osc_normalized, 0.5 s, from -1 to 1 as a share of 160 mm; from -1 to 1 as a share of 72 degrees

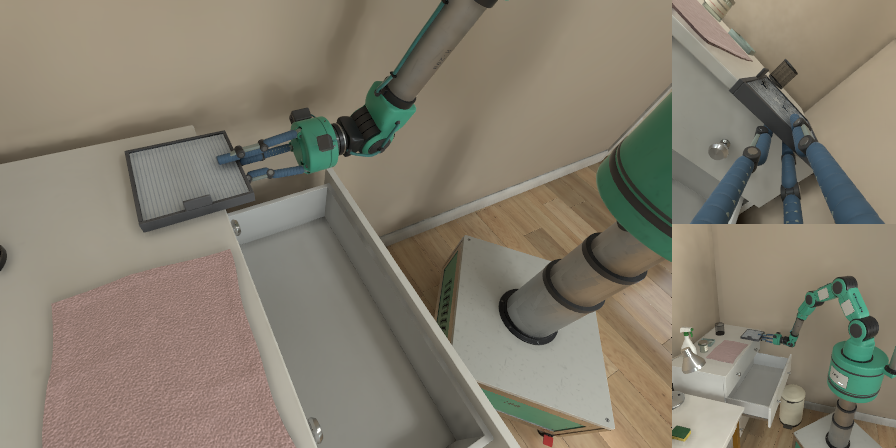R 278 -861 376, 71 -71 -1, 1 -1 100, 29. Camera 637 -577 801, -59 -12 -80, -31 95 9

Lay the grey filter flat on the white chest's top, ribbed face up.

[0.000, 0.000, 0.000, 0.000, 0.000, 0.000, -0.03]
